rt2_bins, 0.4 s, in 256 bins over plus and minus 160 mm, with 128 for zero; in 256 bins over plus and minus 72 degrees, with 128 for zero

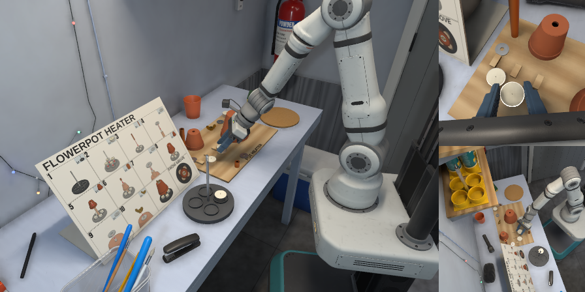R 494 -140 865, 59 7 -81, 13 -99 1, 37. Camera 366 763 1500, 12 -81 -57, -99 -15 0

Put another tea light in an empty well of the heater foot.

0 134 183 148 128 128 169 179
